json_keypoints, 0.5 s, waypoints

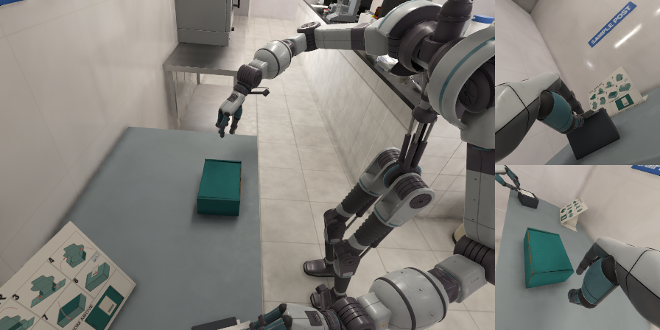R 638 -182 961, 12 12 -99, 65 74 17, 22, tips 22 28 153, 22 88 154, 8 54 92. L 556 560 869, 86 18 -47, -46 -9 -88, 0, tips 21 -48 153, 30 -65 155, 5 -66 154. Base. Camera 637 792 1575, -8 -77 -63, -100 4 8
{"right": {"points": [624.4, -196.7, 1079.6, 624.6, -197.5, 957.8, 652.2, -166.4, 964.9], "thumb": [21.8, 28.4, 153.0], "index": [22.4, 87.9, 154.1], "middle": [8.5, 54.0, 92.3]}, "left": {"points": [452.4, 538.8, 925.4, 551.3, 559.6, 860.0, 560.6, 561.4, 877.7], "thumb": [21.2, -48.3, 152.8], "index": [29.8, -65.3, 154.8], "middle": [5.4, -65.8, 154.2]}, "base": [0.0, 0.0, 0.000]}

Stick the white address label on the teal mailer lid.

{"right": {"points": [624.6, -196.9, 1080.3, 624.9, -197.8, 958.4, 652.5, -166.7, 965.6], "thumb": [22.0, 28.3, 152.9], "index": [22.0, 88.1, 154.5], "middle": [8.4, 54.0, 92.4]}, "left": {"points": [460.0, 540.0, 981.8, 558.7, 560.7, 916.1, 568.1, 562.4, 933.7], "thumb": [22.3, -59.2, 149.2], "index": [29.3, -56.3, 151.3], "middle": [5.7, -62.5, 152.6]}, "base": [-0.1, 0.0, 0.000]}
